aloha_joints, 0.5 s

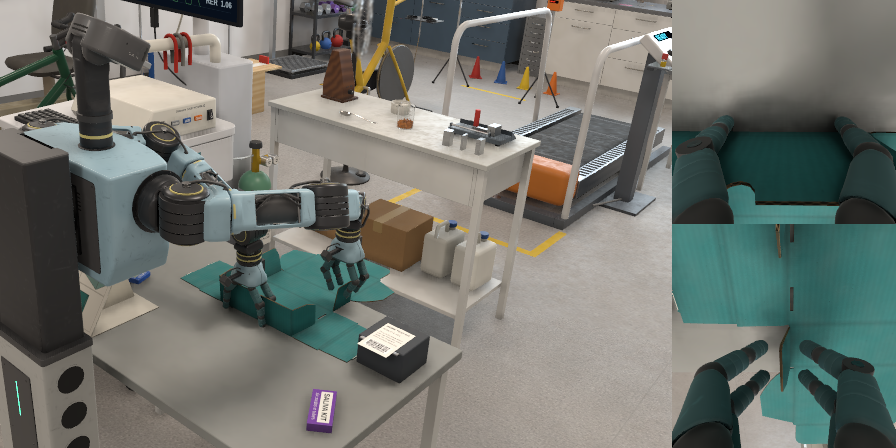R joints 89 32 -113 66 99 -68 -58, 570 -228 68, 0 0 -100, -2 100 0, 32, tips 19 -24 131, 19 24 131, -19 24 131, -19 -24 131. L joints 84 -5 -117 80 87 -62 -2, 388 -81 14, 2 -1 -100, -2 100 -1, 105, tips 19 61 131, 19 -60 132, -19 -62 131, -19 64 130. Torso joints 686. Base. Camera -728 -1196 968, 72 56 -41, 64 -77 7
[1.466, -0.085, -2.042, 1.388, 1.526, -1.090, -0.034, 0.94, 0.019, 0.061, 0.131, 0.019, -0.060, 0.132, -0.019, -0.062, 0.131, -0.019, 0.064, 0.130, 1.549, 0.551, -1.973, 1.149, 1.731, -1.186, -1.017, 0.28, 0.019, -0.024, 0.131, 0.019, 0.024, 0.131, -0.019, 0.024, 0.131, -0.019, -0.024, 0.131, 0.686, 0.000, 0.000, 0.000]

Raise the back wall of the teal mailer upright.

[1.440, -0.098, -2.049, 1.343, 1.540, -1.093, -0.068, 0.95, 0.019, 0.061, 0.131, 0.019, -0.060, 0.132, -0.019, -0.061, 0.132, -0.019, 0.060, 0.131, 1.541, 0.539, -1.968, 1.119, 1.737, -1.190, -1.044, 0.16, 0.019, -0.017, 0.131, 0.019, 0.015, 0.131, -0.019, 0.015, 0.131, -0.019, -0.016, 0.131, 0.685, 0.000, 0.000, 0.000]
